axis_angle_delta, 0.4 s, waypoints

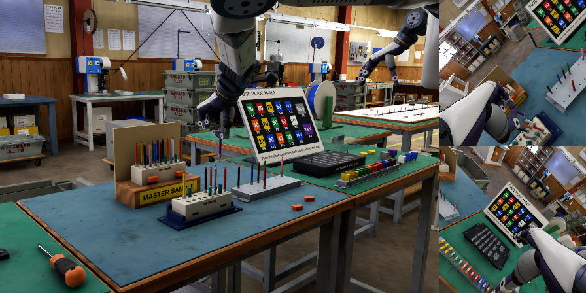R 356 -471 322, 0 0 -100, 100 0 0, 96, tips 15 -12 123, 21 106 124, 4 106 125, -13 107 122, -28 104 102. L 568 161 184, 8 -4 -100, -90 43 -9, 0, tips 18 -37 106, 19 -53 108, 7 -45 63, -10 -41 57, -22 -41 52. Base. Camera -24 963 372, 58 -79 -20, -80 -59 2

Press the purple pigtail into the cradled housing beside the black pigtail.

right position: 0.0 -0.1 0.0
left position: 1.6 6.0 -1.5; rotation: -0.14 0.94 0.32 1.0; thumb: 0.0 -0.6 -0.3; index: 0.1 0.6 -0.3; middle: 0.0 0.0 0.0; ring: 0.0 -0.1 -0.1; little: 0.0 -0.1 -0.1
base: 0.0 0.0 0.0
